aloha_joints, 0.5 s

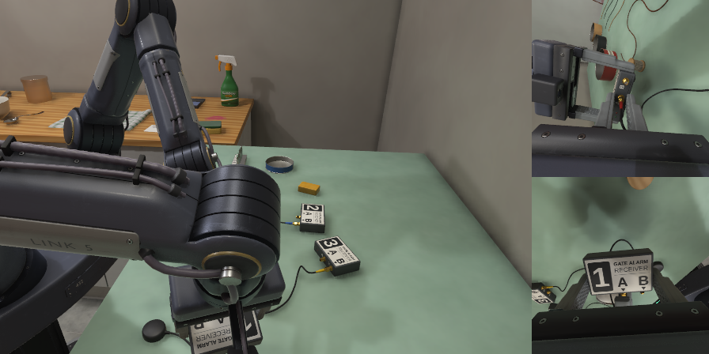R joints 24 43 36 68 -21 88 72, 526 -221 106, -21 35 -91, -87 -50 1, 84. L joints -33 46 -1 102 -47 -22 -61, 508 -195 118, 45 -79 -41, -35 27 -90, 16. Torso joints 510. Camera 640 -515 467, -18 87 -46, 98 21 1
[-0.583, 0.806, -0.016, 1.773, -0.829, -0.378, -1.068, 0.15, 0.411, 0.749, 0.620, 1.185, -0.372, 1.535, 1.255, 0.77, 0.510]

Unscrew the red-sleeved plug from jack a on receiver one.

[-0.629, 0.807, -0.073, 1.771, -0.856, -0.396, -1.178, 0.00, 0.411, 0.749, 0.620, 1.185, -0.372, 1.535, 1.254, 0.66, 0.510]
